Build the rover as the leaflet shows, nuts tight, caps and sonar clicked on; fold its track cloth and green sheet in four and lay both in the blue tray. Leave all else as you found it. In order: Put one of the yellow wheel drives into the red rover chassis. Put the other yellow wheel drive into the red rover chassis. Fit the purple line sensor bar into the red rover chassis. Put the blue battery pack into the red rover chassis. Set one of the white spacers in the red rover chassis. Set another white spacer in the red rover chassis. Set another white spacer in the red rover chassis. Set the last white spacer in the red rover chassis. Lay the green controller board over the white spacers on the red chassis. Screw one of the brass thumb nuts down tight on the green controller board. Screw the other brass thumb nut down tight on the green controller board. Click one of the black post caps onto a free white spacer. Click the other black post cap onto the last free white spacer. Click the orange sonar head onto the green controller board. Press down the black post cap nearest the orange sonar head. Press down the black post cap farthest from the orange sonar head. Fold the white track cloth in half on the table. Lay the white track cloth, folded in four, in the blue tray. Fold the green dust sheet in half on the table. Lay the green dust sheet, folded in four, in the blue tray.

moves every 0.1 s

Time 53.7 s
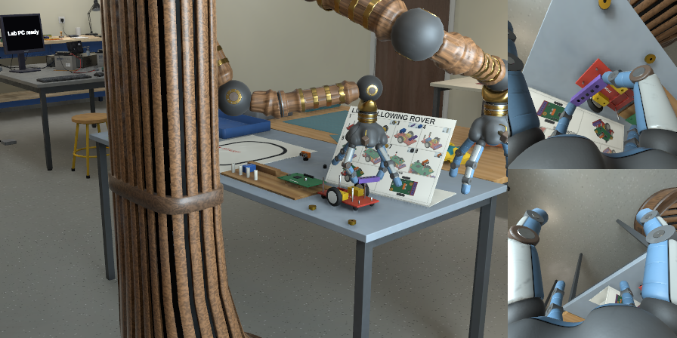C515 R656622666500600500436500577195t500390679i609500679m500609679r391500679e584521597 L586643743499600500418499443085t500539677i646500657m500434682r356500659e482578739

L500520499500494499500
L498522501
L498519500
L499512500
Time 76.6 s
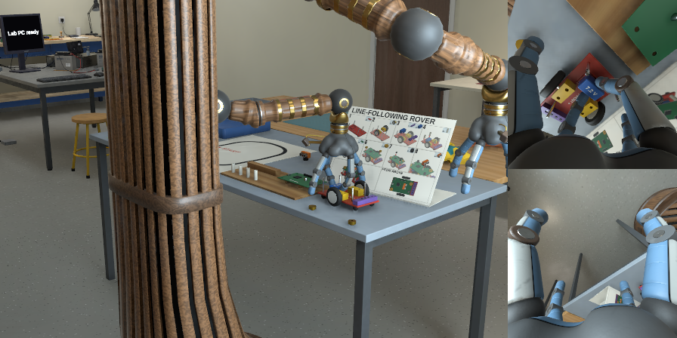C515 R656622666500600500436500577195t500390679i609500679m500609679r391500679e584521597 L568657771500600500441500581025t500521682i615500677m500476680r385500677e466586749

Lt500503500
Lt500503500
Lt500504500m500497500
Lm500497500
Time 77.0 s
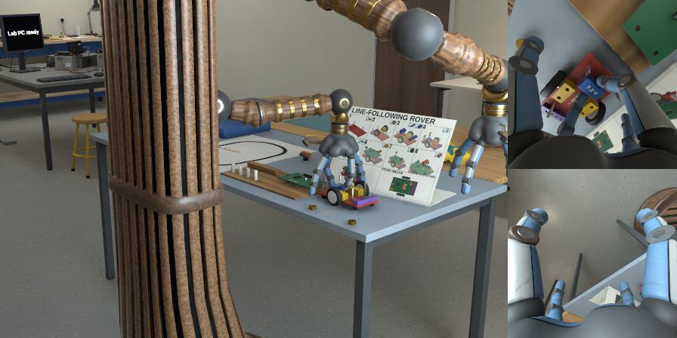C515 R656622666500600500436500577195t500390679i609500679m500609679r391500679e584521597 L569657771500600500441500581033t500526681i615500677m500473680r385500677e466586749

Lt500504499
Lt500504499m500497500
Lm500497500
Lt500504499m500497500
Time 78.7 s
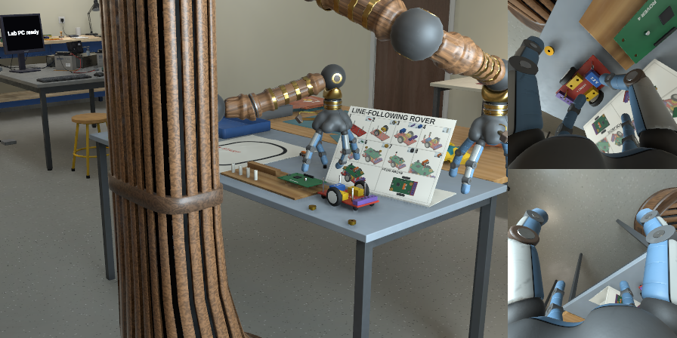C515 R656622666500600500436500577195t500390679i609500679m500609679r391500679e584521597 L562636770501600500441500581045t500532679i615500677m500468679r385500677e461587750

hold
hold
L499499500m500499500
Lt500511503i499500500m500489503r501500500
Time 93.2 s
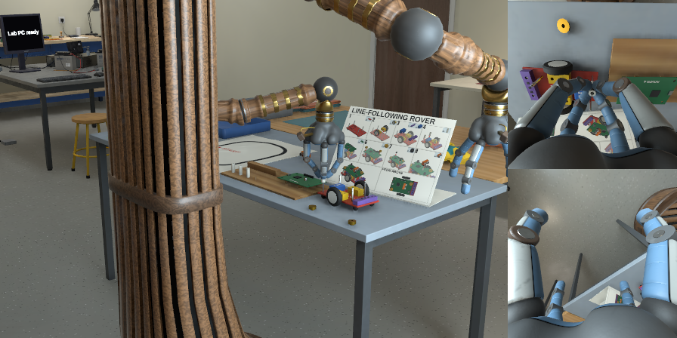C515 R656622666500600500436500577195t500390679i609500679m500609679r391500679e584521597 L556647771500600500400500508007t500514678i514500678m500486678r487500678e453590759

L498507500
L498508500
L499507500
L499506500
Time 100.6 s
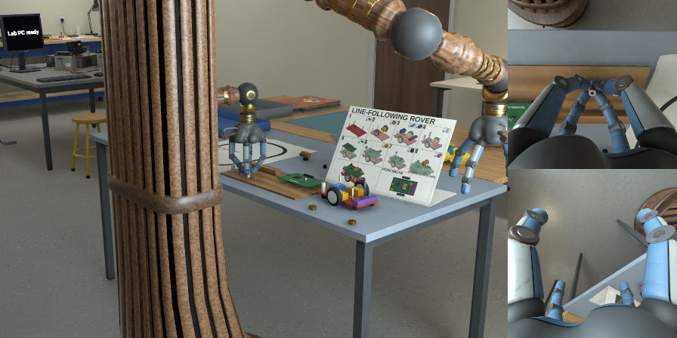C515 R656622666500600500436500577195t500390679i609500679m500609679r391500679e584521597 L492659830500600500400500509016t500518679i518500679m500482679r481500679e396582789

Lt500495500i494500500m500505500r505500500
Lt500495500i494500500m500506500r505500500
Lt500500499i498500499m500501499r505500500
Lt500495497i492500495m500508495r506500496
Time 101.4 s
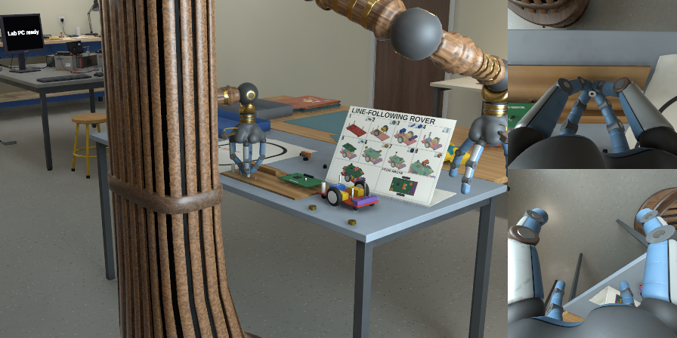C515 R656622666500600500436500577195t500390679i609500679m500609679r391500679e584521597 L492659830500600500400500509008t500513678i513500679m500486679r486500678e396582789

hold
L499489500
L499478500
L500471499e501499504
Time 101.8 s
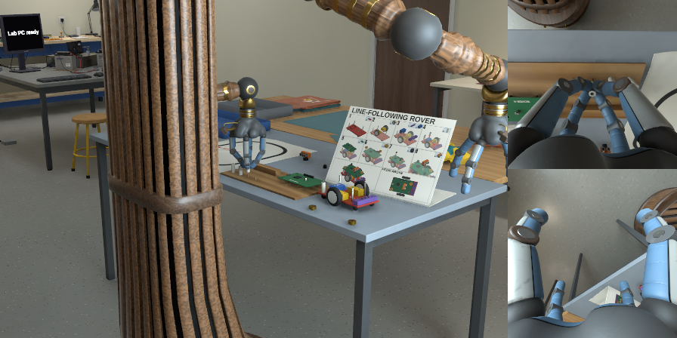C515 R656622666500600500436500577195t500390679i609500679m500609679r391500679e584521597 L492653830500600501400500508008t500513678i513500679m500486679r486500678e396582789

L504468496
L515470486
L526475477
L533482472
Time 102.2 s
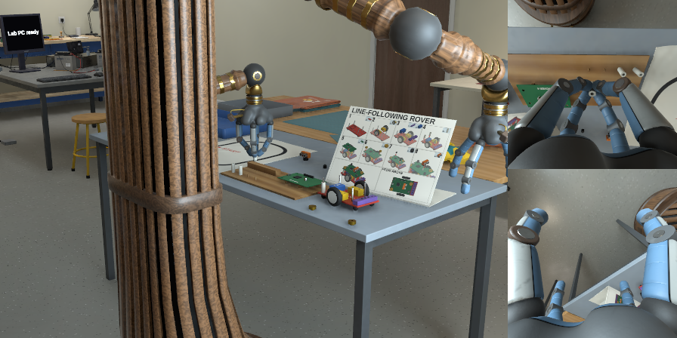C515 R656622666500600500436500577195t500390679i609500679m500609679r391500679e584521598 L501640823500600501400500508008t500513678i513500678m500486679r486500678e401584789

L535488471
L535494473e536510491
L534498476
L535499479
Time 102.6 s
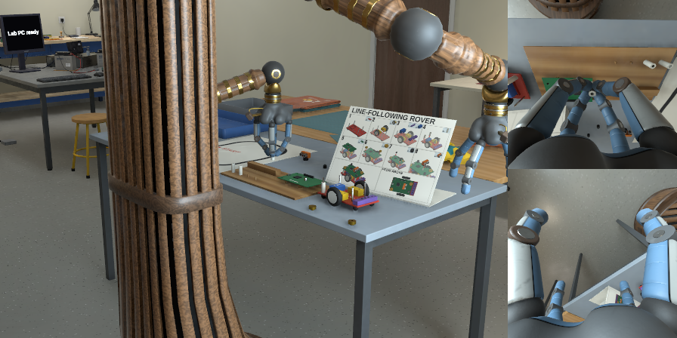C515 R656622666500600500436500577195t500390679i609500679m500609679r391500679e584521597 L517638811500600500400500508008t500513678i513500678m500486679r486500678e416588784

L537499480
L539499481
L540499481
L540499482
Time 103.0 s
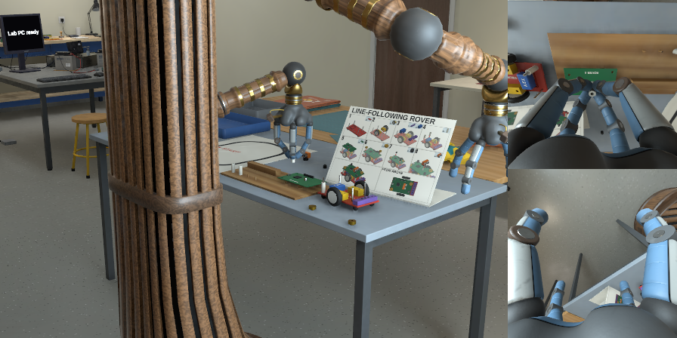C515 R656622666500600500436500577195t500390679i609500679m500609679r391500679e584521597 L535638803500600500400500508008t500513678i513500678m500486679r486500678e436591773

L540498482
L540498482
L539499482
L538499481e541491473
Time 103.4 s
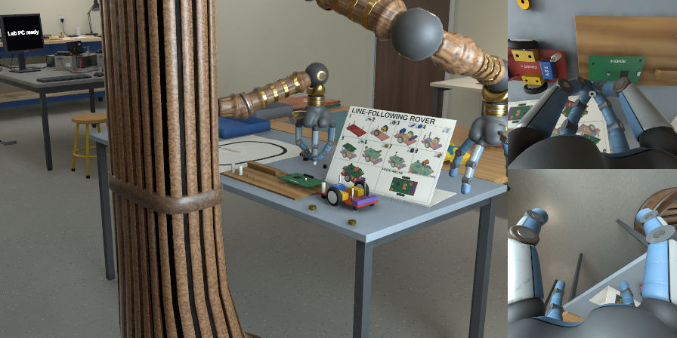C515 R656622666500600500436500577195t500390679i609500679m500609679r391500679e584521597 L553638794499600500400499508008t500513678i513500678m500486679r486500678e456589760

L537499480e538489474
L535499477
L532500477
L524504481
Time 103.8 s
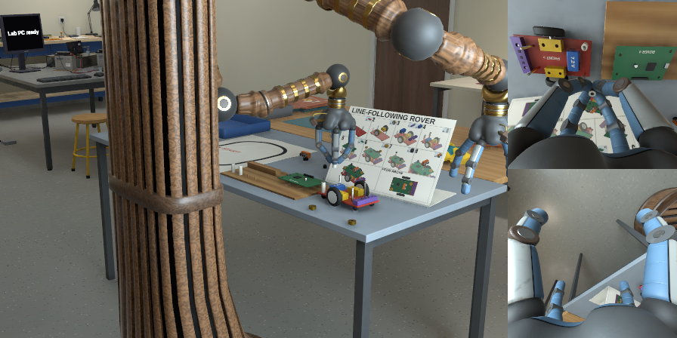C515 R656622666500600500436500577195t500390679i609500679m500609679r391500679e584521597 L567638786499600500400499509008t500513678i513500678m500486679r486500678e471584750

L515507486
L507504493
hold
hold
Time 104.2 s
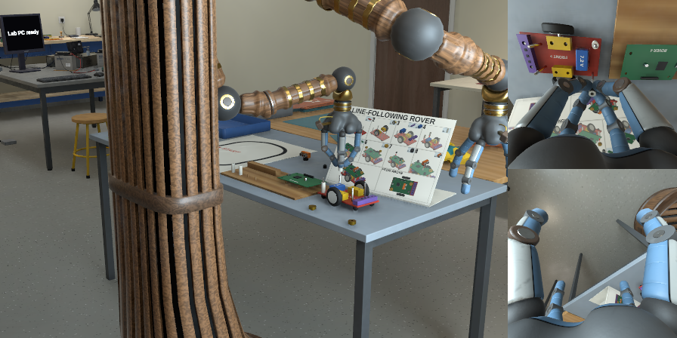C515 R656622666500600500436500577195t500390679i609500679m500609679r391500679e584521597 L572640782500600500400500508008t500513678i513500678m500486679r486500678e474583748

L498500500
hold
hold
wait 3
L499502501t500489494i483499490m499518489r517500490
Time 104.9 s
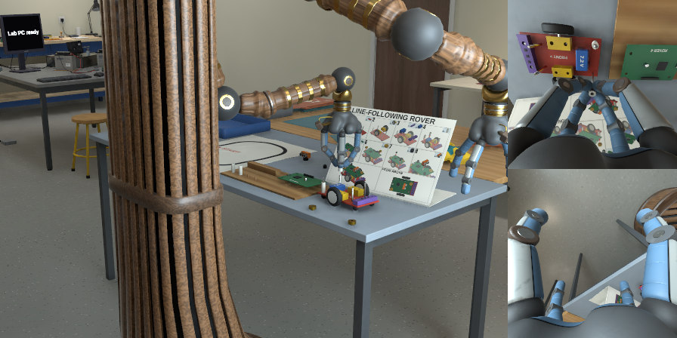C515 R656622666500600500436500577195t500390679i609500679m500609679r391500679e584521597 L572640782500600500400500509008t500513678i513500678m500486679r486500678e473583748

L499504501
L498505501
L498505500
L499505500
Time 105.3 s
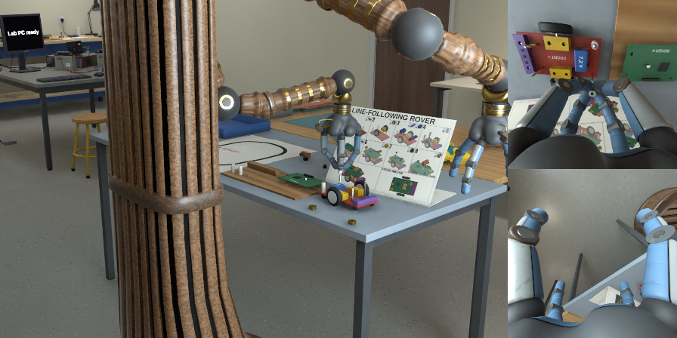C515 R656622666500600500436500577195t500390679i609500679m500609679r391500679e584521597 L572643782500600500400500508008t500514678i513500679m500486678r486500678e473583749

L499505501
hold
hold
hold
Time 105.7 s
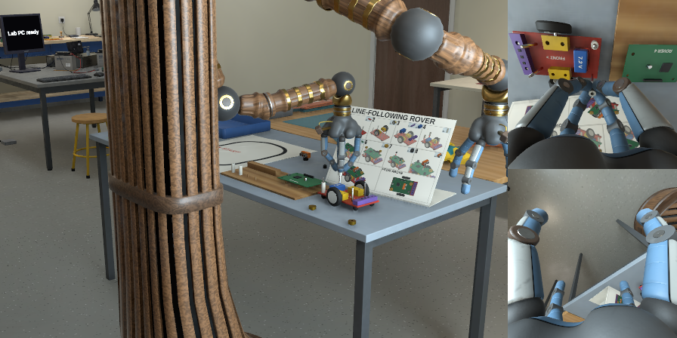C515 R656622666500600500436500577195t500390679i609500679m500609679r391500679e584521597 L572644782500600500400500508008t500514678i513500679m500486678r486500678e473583749

L498500499
hold
L499501500
L499502500
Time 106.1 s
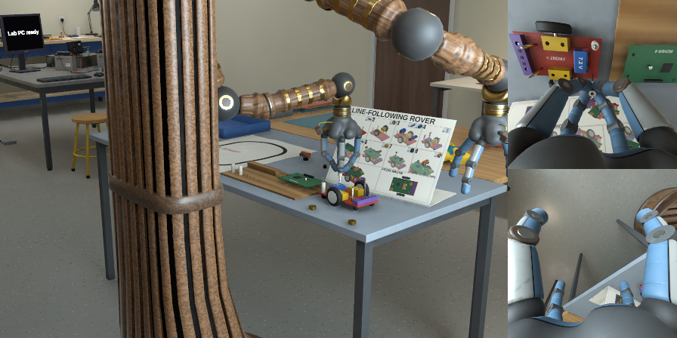C515 R656622666500600500436500577195t500390679i609500679m500609679r391500679e584521597 L572645782500600500400500508008t500514678i513500679m500486678r486500678e473583749

hold
L498501500
hold
hold
hold
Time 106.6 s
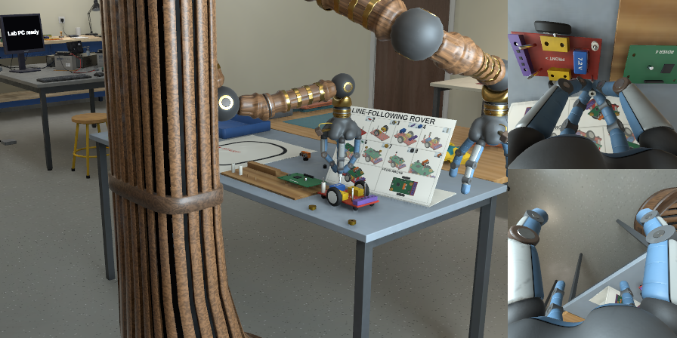C515 R656622666500600500436500577195t500390679i609500679m500609679r391500679e584521597 L572645782500600500400500508008t500514678i513500679m500486678r486500678e472584749

L499503500
L499506500
L499507500
L498507500
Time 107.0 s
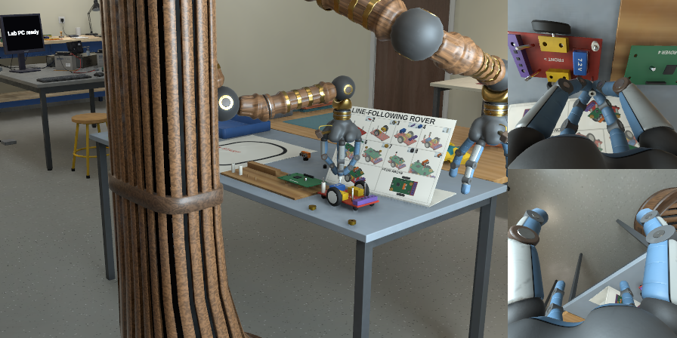C515 R656622666500600500436500577195t500390679i609500679m500609679r391500679e584521597 L572648782500600500400500508008t500514678i513500679m500486678r486500678e472584749

L498507500
L499507500
L499507500e503498497
L499506500e503498496
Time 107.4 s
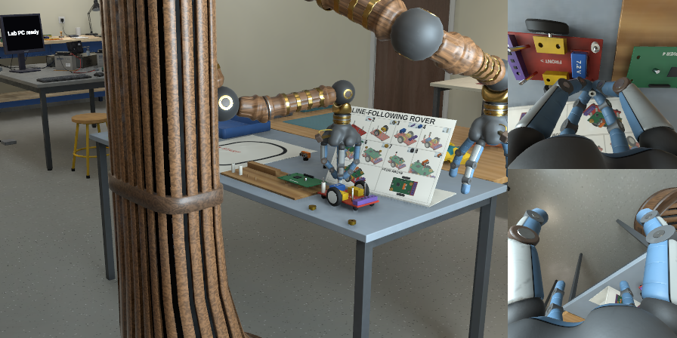C515 R656622666500600500436500577195t500390679i609500679m500609679r391500679e584521597 L572651782500600500400500508008t500514678i513500679m500486678r486500678e472584749

L499503500
hold
hold
Lt500494497i491500495m500509495r509500495
Lt500501500i499500500m500501500r501500500
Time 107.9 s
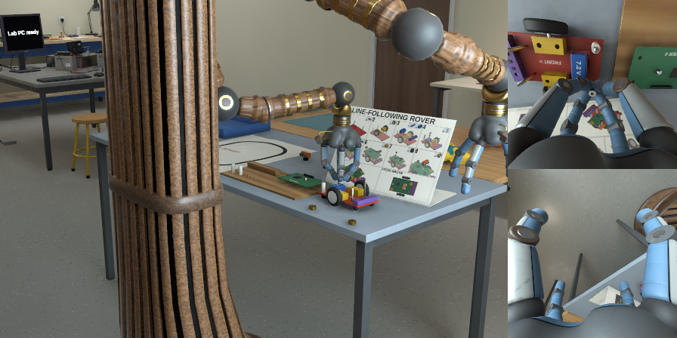C515 R656622666500600500436500577195t500390679i609500679m500609679r391500679e584521597 L572652782500600500400500509009t500514678i514501679m500485679r485500678e472583749

Li501500500m500499500r499500500
L498499500t500501500i501500500m500499500r499500500
Lt500502499i502500499m500498499r498500499
Lt500503499i502500499m500498499r498500499
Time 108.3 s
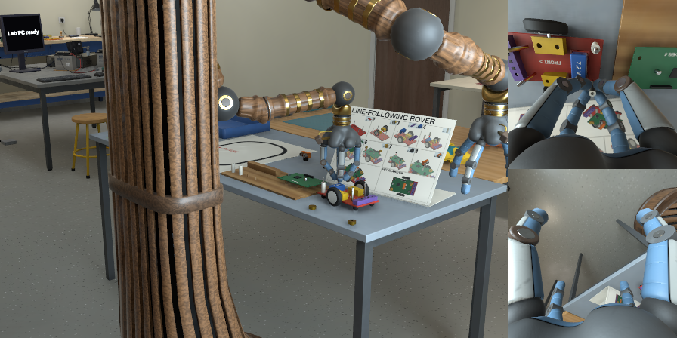C515 R656622666500600500436500577195t500390679i609500679m500609679r391500679e584521597 L572652782500600500400500508013t500517678i516501679m500483679r483500678e472584749

Lt500507500i508500500m500493500r493500500
L499499500
Lr496500501
Li502499500
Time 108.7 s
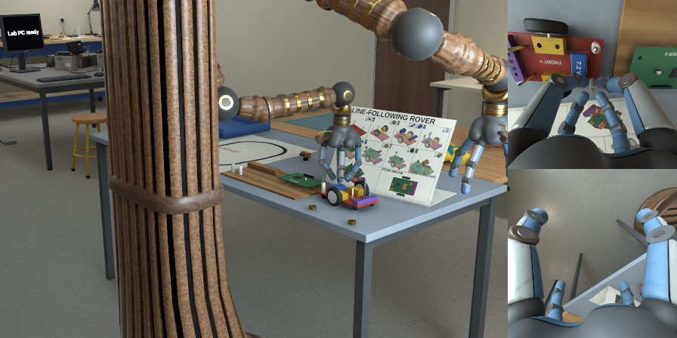C515 R656622666500600500436500577195t500390679i609500679m500609679r391500679e584521597 L572652782500600500400500508026t500523679i523500679m500477679r477500679e472584749

hold
hold
L498498500
hold
L499495500
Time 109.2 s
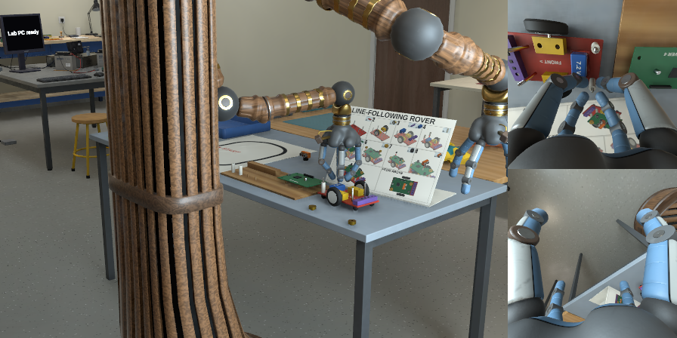C515 R656622666500600500436500577195t500390679i609500679m500609679r391500679e584521597 L571652782500600500400500508026t500523679i523500679m500477679r477500679e472584749

L499491500
L499484500
L499476500
L498478500
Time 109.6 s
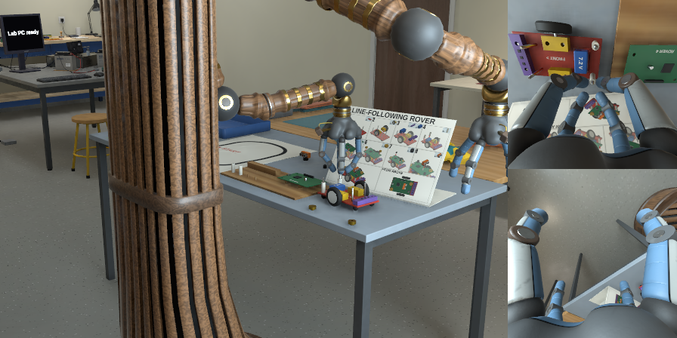C515 R656622666500600500436500577195t500390679i609500679m500609679r391500679e584521597 L572644782500600500400500509027t500523679i523500679m500477679r477500679e472583749

L498489501
hold
L499500500
hold
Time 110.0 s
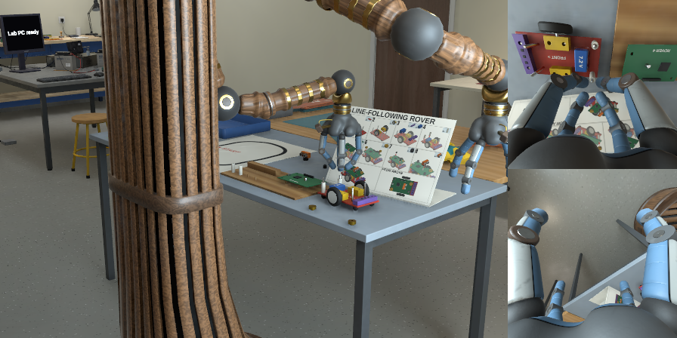C515 R656622666500600500436500577195t500390679i609500679m500609679r391500679e584521597 L572643782500600500400500509027t500523679i523500679m500477679r477500679e473583749

L494497503
L487493509
L477491516
L467492522
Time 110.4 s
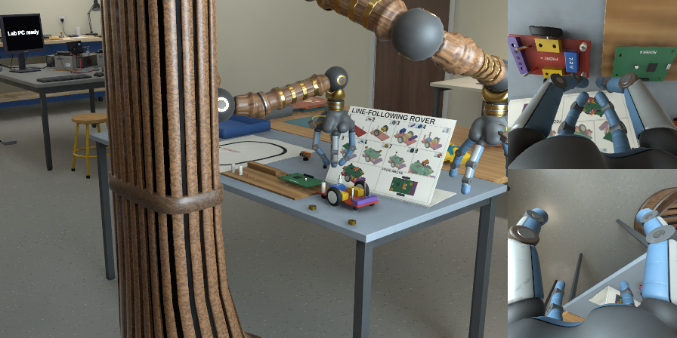C515 R656622666500600500436500577195t500390679i609500679m500609679r391500679e584521597 L565640787500600501400500508027t500523679i523500679m500477679r477500679e469585751

L460495525499501500500
L457499525
L456500524
L455501523
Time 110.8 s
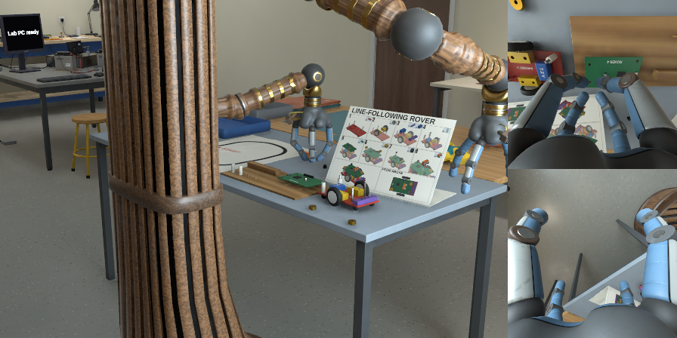C515 R656622666500600500436500577195t500390679i609500679m500609679r391500679e584521597 L546639798501600500400501509027t500523679i523500679m500477679r477500679e452590762

L454501522
L453501522
L452501523e453499534
L453502523
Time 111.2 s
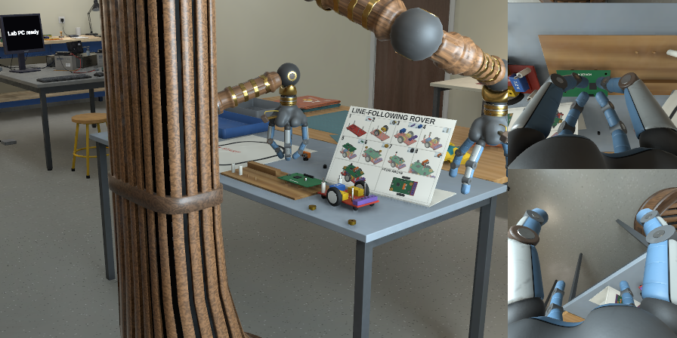C515 R656622666500600500436500577195t500390679i609500679m500609679r391500679e584521597 L526639808500600501400500509027t500523679i523500679m500477679r477500679e430591777

L454502523
L455502524
L457503524
L458503525e463489515
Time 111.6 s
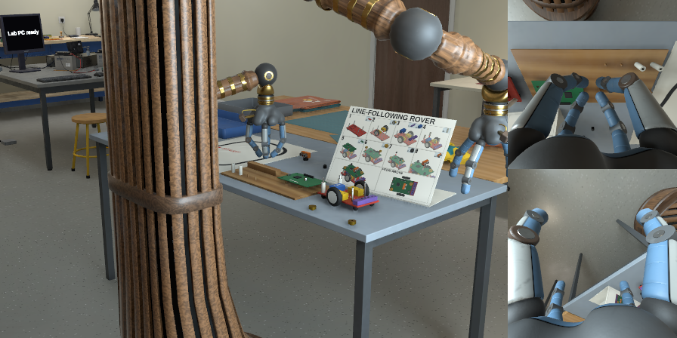C515 R656622666500600500436500577195t500390679i609500679m500609679r391500679e584521597 L507641819500600500400500509027t500523679i523500679m500477679r477500679e410587787

L461503526e467488513
L464503528
L467506529
L470512530
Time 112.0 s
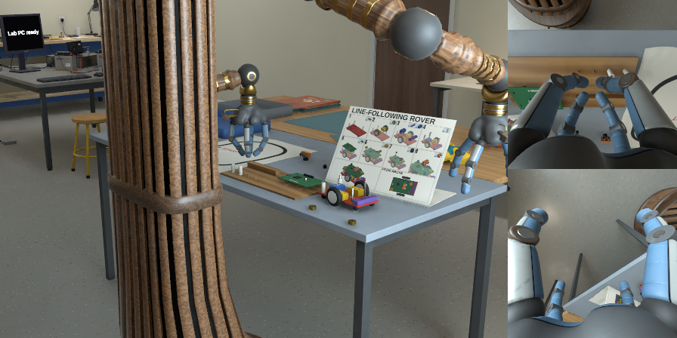C515 R656622666500600500436500577195t500390679i609500679m500609679r391500679e584521598 L492643832500600500400500509027t500523679i523500679m500477679r477500679e397582791

L475515527
L481516520
L489512513e494497504
L495505505
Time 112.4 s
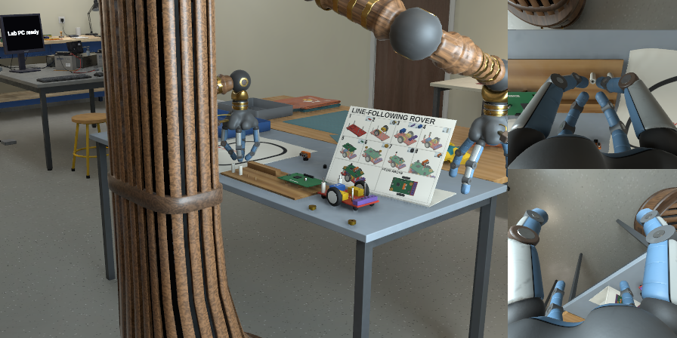C515 R656622666500600500436500577195t500390679i609500679m500609679r391500679e584521598 L485649840500600499400500509027t500523679i523500679m500477679r477500679e392580792

hold
L499500500
hold
hold
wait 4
